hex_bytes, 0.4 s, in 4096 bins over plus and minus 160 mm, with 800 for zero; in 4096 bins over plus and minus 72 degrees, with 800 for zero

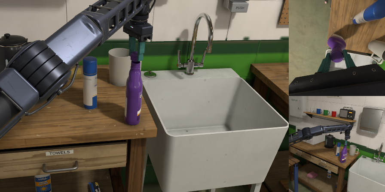R 3 469 1122, 0 100 0, -60 0 80, 39. Camera 743, 3 49 87, 100 -7 0

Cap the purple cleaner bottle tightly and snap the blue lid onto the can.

8017FD89E800800800BD7
